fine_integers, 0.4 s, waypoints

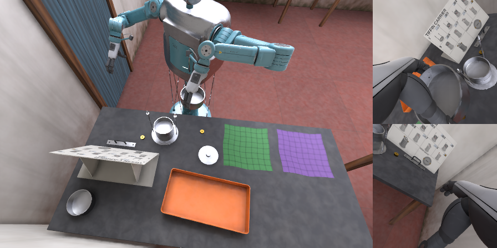R 421 -269 220, 0 -1 -100, 94 35 0, 96, tips 15 -33 110, 21 125 110, 4 127 111. L 374 298 331, -10 -4 -99, -96 -27 11, 96, tips 15 19 120, 21 -111 120, 4 -108 125. Base. Camera 800 627 965, -39 -33 -86, -66 75 2
42132,-26855,22044,17911,25706,-72,9600,1523,-3274,10976,2128,12548,11045,391,12652,11147,37357,29841,33144,24283,-18359,-897,9600,1547,1861,11963,2083,-11082,12036,412,-10824,12511,0,0,0

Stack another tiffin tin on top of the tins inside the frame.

42064,-26779,22008,17911,25706,-73,9600,1609,-3333,11007,2122,12552,11039,397,12596,11188,37396,28710,33239,24303,-18402,-877,9600,1464,1353,12115,2008,-10580,12217,489,-9950,12616,-16,-12,1
